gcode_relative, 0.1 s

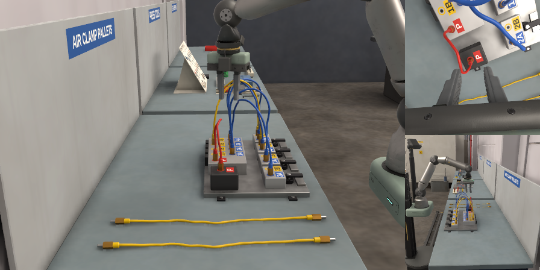R 555 -61 278, -1 -3 -100, -95 30 0, 32. Base. Camera 587 1189 552, 3 -95 -30, -100 -3 -2

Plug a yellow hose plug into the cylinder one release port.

G91 G1 X-12.6 Y19.9 Z-0.1 A3.1 B-0.6 C7.1 S31.8
